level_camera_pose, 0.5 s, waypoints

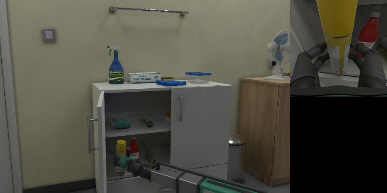R -150 624 1451, -43 13 89, 90 0 44, 49, tips 19 -32 146, 18 33 146, -18 33 146, -18 -33 146. Camera 1048, 0 16 99, 100 0 0
R462656613457513589590500544049t500500500i500500500m500500500r500500500

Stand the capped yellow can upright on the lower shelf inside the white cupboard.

R454657631457514589590500543034t500523493i500467488m500465487r500534488
